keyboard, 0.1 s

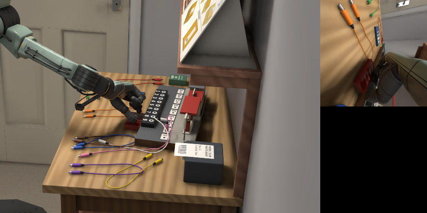R -26 831 1630, 72 68 -13, 17 0 99, 22, tips 23 28 129, 23 84 130, 8 53 90, -13 48 80. Camera 866, 2 44 90, 100 -5 0

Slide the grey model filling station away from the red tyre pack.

> d6 s1 x1
